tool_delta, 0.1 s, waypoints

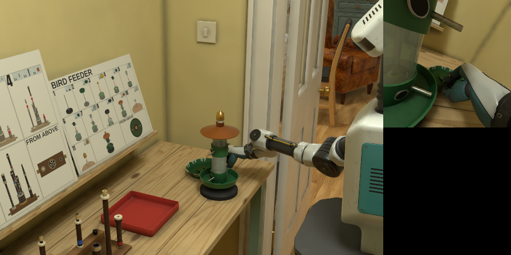R 101 833 1700, -49 87 3, -69 -41 60, 0, tips 15 41 123, 25 52 125, 6 53 124, -10 40 63, -21 39 57. Base. Camera 1623, 0 36 93, 100 0 0

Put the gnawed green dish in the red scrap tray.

R512523438500500499500t508543472i493476487m498478486r500500495l501501497 B500501500
